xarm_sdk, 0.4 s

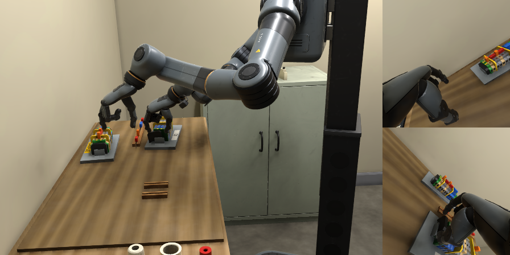R 503 164 82, 17 -19 -97, 97 22 12, 27, tips 17 16 124, 26 76 125, 6 43 75, -13 40 67. L 517 398 173, 1 0 -100, -87 -49 -1, 46, tips 16 -3 123, 27 -89 125, 6 -44 74, -13 -40 66. Base. Camera -106 1371 546, 35 -88 -33, -93 -35 -5
right.set_servo_cartesian([502.9, 164.2, 82.3, 172.7, 12.9, 101.4])
right.set_gripper_position(241)
right.move_thumb(17.2, 16.2, 123.6)
right.move_index(26.2, 76.3, 124.9)
right.move_middle(5.6, 43.5, 75.1)
right.move_ring(-13.1, 40.2, 66.7)
left.set_servo_cartesian([517.3, 398.2, 172.6, -179.6, 0.0, -60.7])
left.set_gripper_position(412)
left.move_thumb(16.2, -3.4, 123.0)
left.move_index(27.4, -89.1, 124.8)
left.move_middle(5.6, -43.6, 74.4)
left.move_ring(-13.1, -40.4, 66.4)
base.move(0.0, 0.0, 0.0)

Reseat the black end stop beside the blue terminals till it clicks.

right.set_servo_cartesian([508.5, 159.7, 92.1, 176.7, 6.6, 101.7])
right.set_gripper_position(237)
right.move_thumb(16.7, 15.8, 123.7)
right.move_index(26.7, 76.7, 124.9)
right.move_middle(5.6, 43.4, 75.0)
right.move_ring(-13.2, 40.2, 66.9)
left.set_servo_cartesian([517.5, 397.8, 172.6, -179.6, 0.0, -60.7])
left.set_gripper_position(413)
left.move_thumb(16.4, -3.4, 123.0)
left.move_index(27.4, -89.1, 124.7)
left.move_middle(5.6, -43.6, 74.5)
left.move_ring(-13.3, -40.3, 66.1)
base.move(-0.1, 0.0, 0.0)
